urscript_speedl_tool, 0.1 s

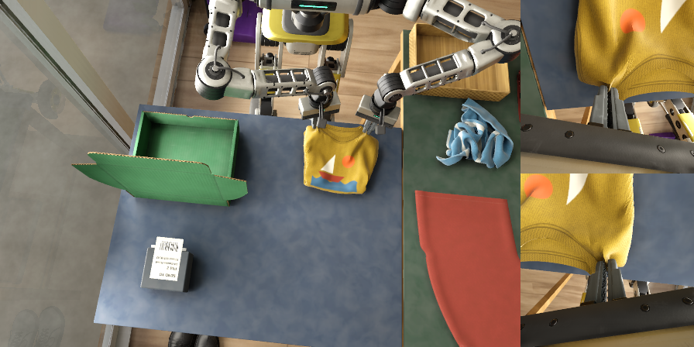R 169 1154 517, 4 99 -15, -98 1 -22, 4. L 327 1152 497, -5 99 -14, -92 0 40, 3. Base. Camera 1220, 0 96 29, 100 0 0

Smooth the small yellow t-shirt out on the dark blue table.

speedl(in_tool([0.041, 0.005, -0.063, -0.09, 0.01, 0.10]), a=5) # right
rq_move(241) # right
speedl(in_tool([0.048, -0.007, -0.055, 0.00, 0.00, 0.00]), a=5) # left
rq_move(255) # left
set_base([0.000, 0.000, 0.00])
